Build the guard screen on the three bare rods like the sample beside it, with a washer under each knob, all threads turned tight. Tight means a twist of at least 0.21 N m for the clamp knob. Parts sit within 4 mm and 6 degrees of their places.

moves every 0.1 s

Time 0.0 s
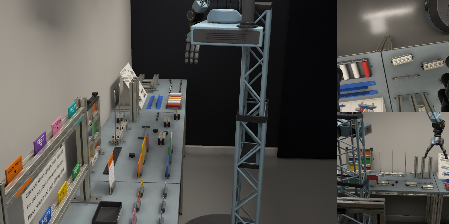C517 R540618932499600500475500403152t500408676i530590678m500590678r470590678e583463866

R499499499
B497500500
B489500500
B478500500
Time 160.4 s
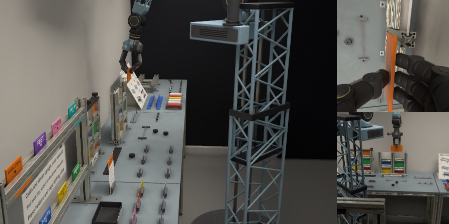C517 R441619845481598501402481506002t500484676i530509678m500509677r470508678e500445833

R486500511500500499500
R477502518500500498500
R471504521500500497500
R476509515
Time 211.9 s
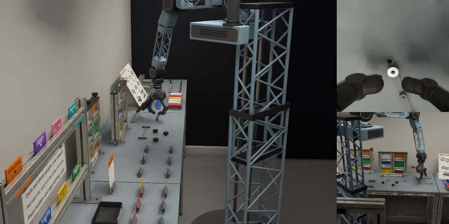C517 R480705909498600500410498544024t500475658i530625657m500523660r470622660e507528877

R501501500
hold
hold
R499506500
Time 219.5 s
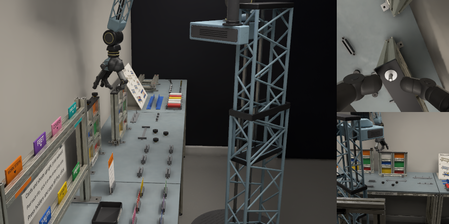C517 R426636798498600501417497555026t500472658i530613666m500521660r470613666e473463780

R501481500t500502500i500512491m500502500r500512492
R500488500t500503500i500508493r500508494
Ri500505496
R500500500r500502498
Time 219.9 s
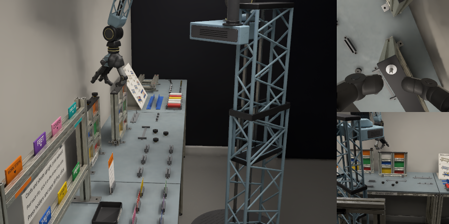C517 R426632798498600501417497555024t500475658i530624657m500522660r470623658e475459779

hold
hold
Rt500493508i500495504m500508507r500498502
Rt500473519i500486511m500529518r500488509
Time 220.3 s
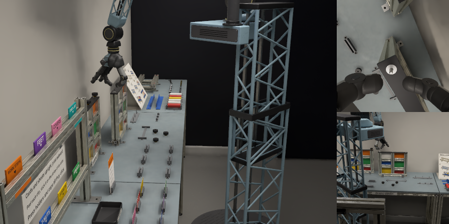C517 R426632798498600501417497555032t500471663i530621660m500527665r470620661e475459779

Rt500448520i500478515m500546519r500476515
Rt500446511i500474515m500552510r500478513
Ri500479511r500488506
Rt500478496r500498500
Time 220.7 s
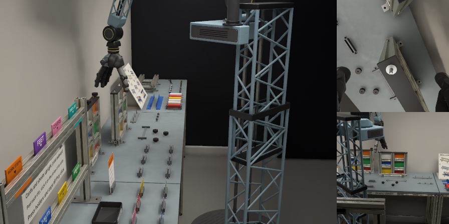C517 R426632798498600501417497555143t500416679i530594677m500582680r470591680e475459779

Rt500488496m500511497r500503497
Rt500493498m500507498
R502500501t500499499i500497501m500501499r500499498
R509498501t500505499i500494500m500494499r500496497
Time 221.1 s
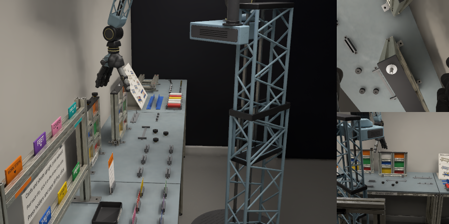C517 R426632798498600501417497555152t500409676i530590678m500587678r470588681e475459779

R520496502t500509500i500491500m500491500r500492498
R535493504t500510500i500490500m500490500r500493498
R548491506t500510500i500490500m500490500r500492499
R556491506t500508499i500490499m500490499r500491499
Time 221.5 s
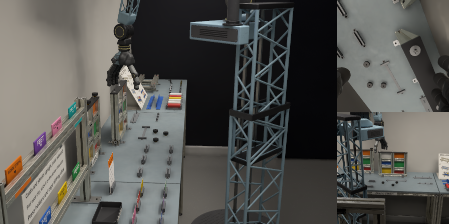C517 R442629800497600502417497555129t500421677i530576679m500574678r470577679e479452783

R557495507500498500500t500507499i500490499m500490499r500490499
R552512507500487499500t500506500i500490500m500490500r500490500
R544532508500476498500t500507500i500490500m500489500r500490500
R534547507500468498500t500507500i500489500m500489500r500489500
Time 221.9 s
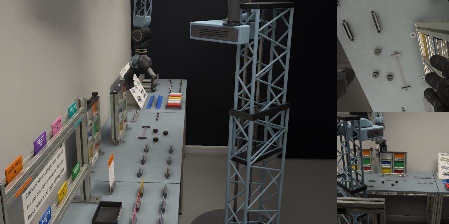C517 R463637803498600502406498533109t500429676i530564678m500561678r470564678e481451795

R525553506500464499500t500508500i500489500m500488500r500489500
R520556505500463499500t500509500i500489500m500489500r500489500
R518557506500463499500t500509500i500489500m500489500r500489500
R516558507500462499500t500510500i500488500m500489500r500488500
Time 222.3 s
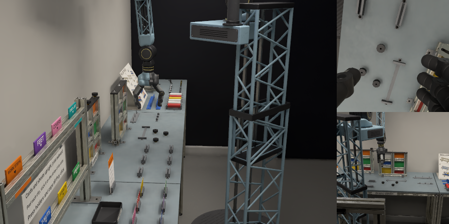C517 R472661805499600501402499478086t500438676i530550678m500548678r470551678e471473804

R514558506500462499500t500510499i500488500m500488500r500488500
R514557505500462500500t500510499i500488500m500488500r500488500
R514556505500463500500t500510500i500488500m500489500r500489500
R514555506500464500500t500510500i500495500m500495500r500495500
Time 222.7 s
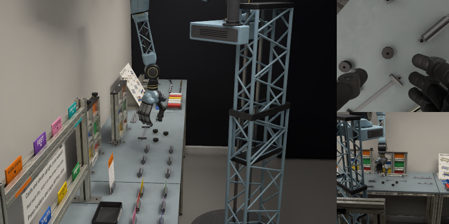C517 R477686807500600500430500429062t500449676i530536678m500534678r470537678e464499803

R513551505500467500500t500511500i500495500m500496500r500495500
R510539504500474500500t500512500i500496500r500495500
R506525502500483500500t500512500
R503512501500492501500t500503500m500498500
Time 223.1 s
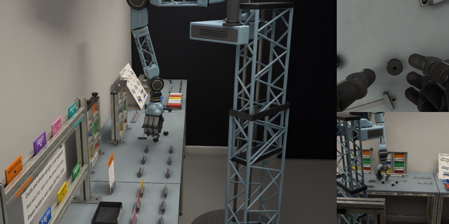C517 R481701809501600499458500409047t500462676i530532678m500532678r470532678e461518799

Rt500512497i500493498m500493498r500492498
R500499501501500500500t500502500i500499500m500500501r500499500
Rt500502500m500500501r500499500
Rt500500501i500503501m500503501r500504501
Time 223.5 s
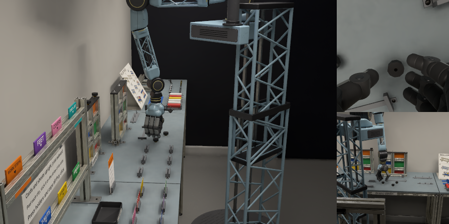C517 R481701809500600500458500409041t500465675i530530678m500530678r470529678e461519797

R499501500
R499505499500503500500
R499510498500506500500m500501500r500501500
R499513498500505500500
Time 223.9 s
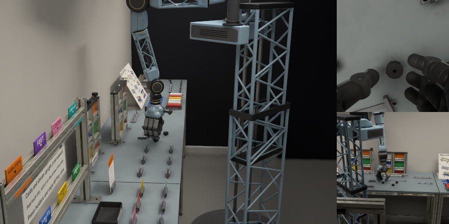C517 R481704809500600500454500411041t500466675i530531678m500531678r470532678e461521797

R500513499500503500500
R500512499
R501511500t500501500i500498500m500498500r500498500
R501506500t500504500i500495500m500495500r500495500
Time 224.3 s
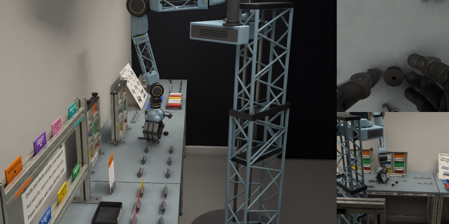C517 R481709808501600500452500412040t500467675i530530678m500530678r470531678e461526798

Rt500508500i500491500m500491500r500492500
Rt500510500i500490500m500489500r500490500
R500500500t500511500i500495500m500495500r500494500
Rt500499500i500495500m500500499r500495500
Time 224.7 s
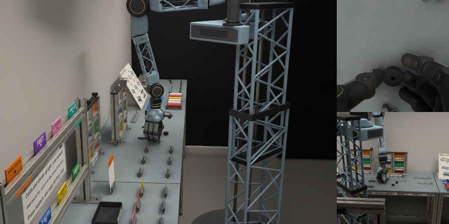C517 R481709808500600500452500412027t500474676i530521678m500525679r470522678e461526798

Rt500501500i500499500m500497499r500499500
Rt500503498i500498499m500493498r500499499
Rt500508498i500497499m500492499r500498499
Rt500510497i500496499r500497499
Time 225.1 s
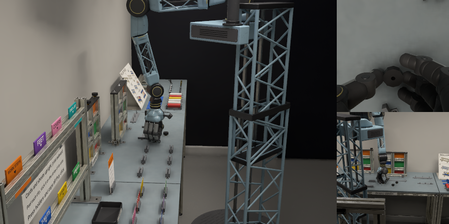C517 R481709808500600500452500412026t500475676i530518677m500524679r470520677e461527798

R500498500i500497499m500492498r500497499
R500491500t500509497i500498499m500490497r500497499
R499480500m500489497
R496464498500494500500i500499500
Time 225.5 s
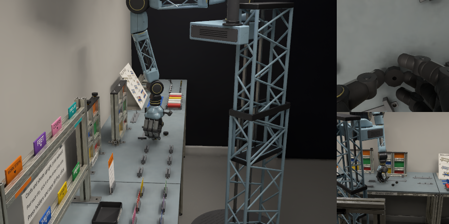C517 R480703808500600500453500412025t500477675i530516676m500525679r470517676e461522797

R492451497500488500500
R486444495500481500500
R483443494500476500500
R481442493500474499500
